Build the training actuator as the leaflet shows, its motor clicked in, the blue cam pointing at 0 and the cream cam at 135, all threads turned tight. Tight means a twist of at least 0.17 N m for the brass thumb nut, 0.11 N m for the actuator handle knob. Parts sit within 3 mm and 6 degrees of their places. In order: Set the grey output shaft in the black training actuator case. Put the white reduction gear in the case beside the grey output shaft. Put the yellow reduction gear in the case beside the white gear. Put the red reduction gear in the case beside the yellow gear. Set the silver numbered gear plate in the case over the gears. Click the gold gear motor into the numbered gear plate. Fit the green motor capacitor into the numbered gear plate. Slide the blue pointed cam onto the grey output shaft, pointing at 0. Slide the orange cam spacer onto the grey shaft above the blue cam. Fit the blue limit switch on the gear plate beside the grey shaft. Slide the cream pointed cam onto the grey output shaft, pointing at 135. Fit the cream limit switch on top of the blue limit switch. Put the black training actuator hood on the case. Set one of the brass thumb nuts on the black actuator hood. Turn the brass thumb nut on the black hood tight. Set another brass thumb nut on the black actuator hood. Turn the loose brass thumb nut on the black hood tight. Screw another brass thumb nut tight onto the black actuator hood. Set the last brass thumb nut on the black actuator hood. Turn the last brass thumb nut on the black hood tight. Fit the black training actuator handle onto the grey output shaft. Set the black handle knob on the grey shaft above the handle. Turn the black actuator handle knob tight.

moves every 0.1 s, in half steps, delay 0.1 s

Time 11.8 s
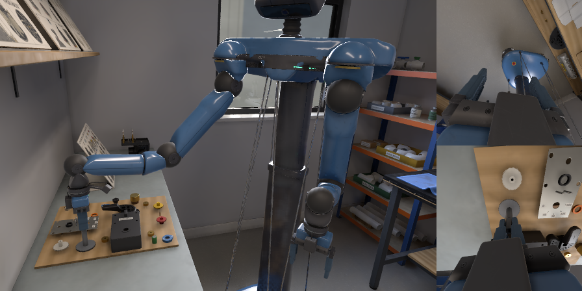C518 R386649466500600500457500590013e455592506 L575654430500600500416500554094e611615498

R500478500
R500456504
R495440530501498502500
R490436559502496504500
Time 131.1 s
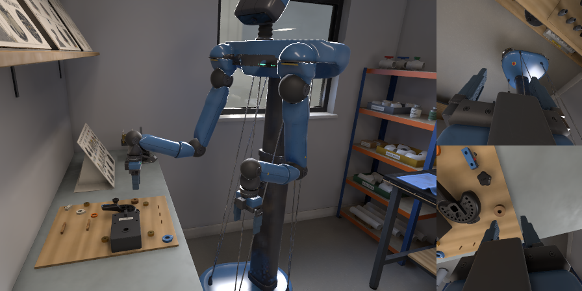C518 R412651543501600500477500597049e478611584 L540654480500600500433500574094e593615537

B493538574
B494536570
B494533565
B494530559
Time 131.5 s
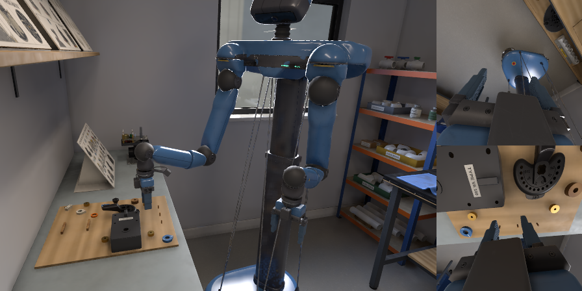C518 R436651503500600501456500590049e492611557 L575654469500600500418500558094e614615536

B496526550
B497521541
B498515530
B499510519
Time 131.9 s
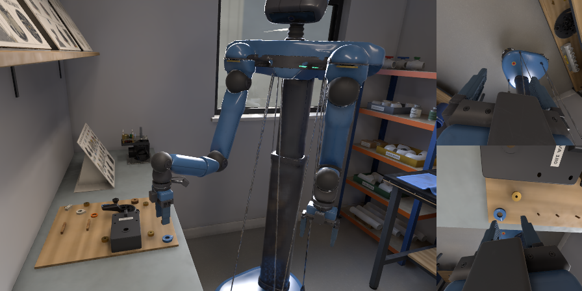C518 R455650482500600501445500583049e502611543 L597654467500600500411500546094e626615538

B500504508
hold
hold
hold
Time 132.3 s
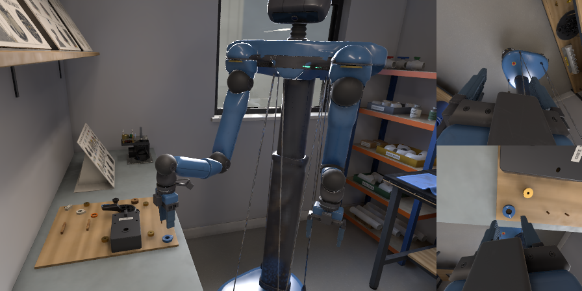C518 R456651480500600500443500582049e503611541 L598654467500600500411500545094e628615539

hold
hold
R507542496
R507580496500498500500
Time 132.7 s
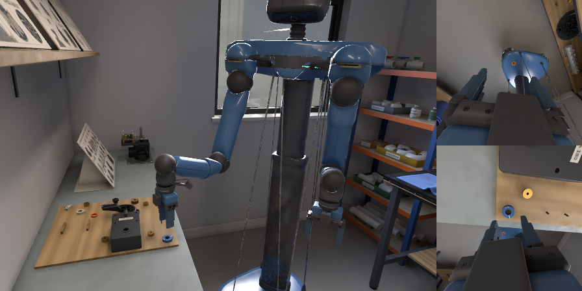C518 R457654480500600500443500582049e504612542 L598654467500600500411500545094e628614539

R504560500
hold
R500500500
hold
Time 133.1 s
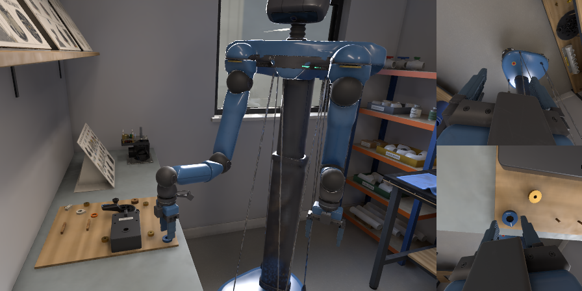C518 R457662480500600500443500582049e505612543 L598654467500600500411500545094e628615539

hold
hold
R498500501
hold
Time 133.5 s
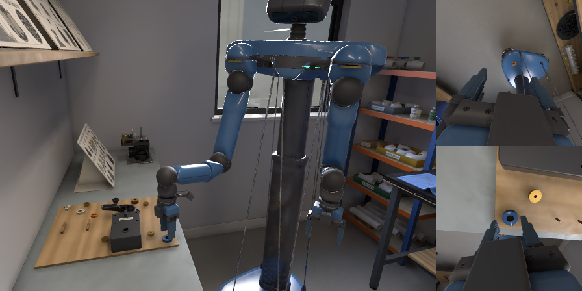C518 R457662479500600500443500582049e505612543 L598654467500600500411500545094e628615539

R498500501
hold
hold
R500512500500494500500
R500526500500490500500
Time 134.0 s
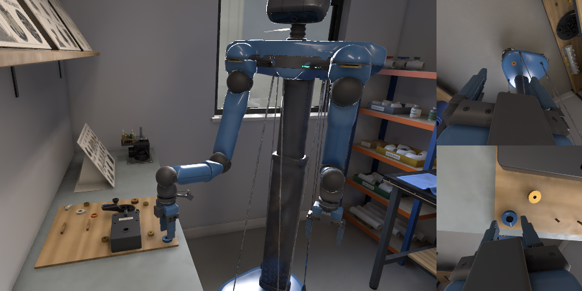C518 R457662480500600500442500582049e505612543 L598654467500600500411500545094e628615539

R498528501
R498524501
R501514502
hold
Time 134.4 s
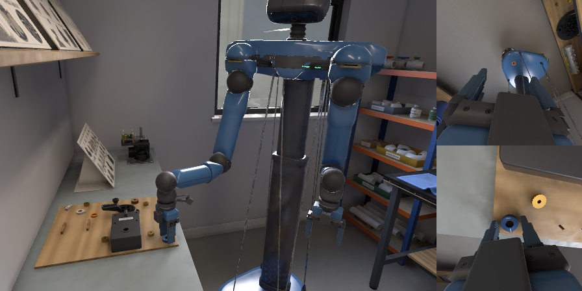C518 R457668480501600500439500579049e505612543 L598654467500600500411500545094e628615539

hold
R500500500500498500460
R500500500500498500460
R500500500500500500460
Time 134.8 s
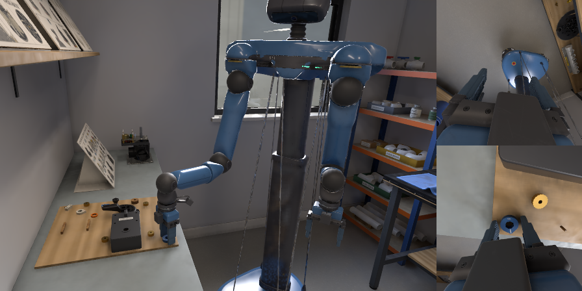C518 R457668480500600500439500579049e505612543 L598654467500600500411500545094e628615539

hold
hold
R500498500500500500462
hold
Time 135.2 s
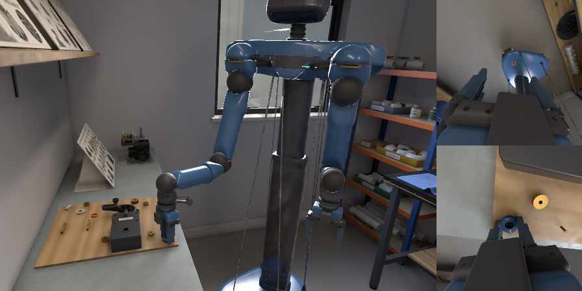C518 R457668480500600500439500579034e505612543 L598654467500600500411500545094e628615539

hold
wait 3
R500492500
R497480504500502500500
R479458520500510500500
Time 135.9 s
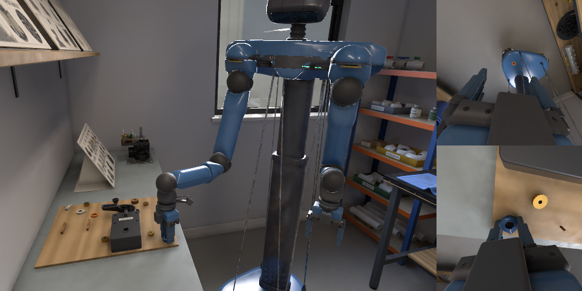C518 R457667480500600500439500579034e505612543 L598654467500600500411500545094e628615539

R461440541500518500500
R445442558500524500500
R435454570500528500500
R430458573500530500500
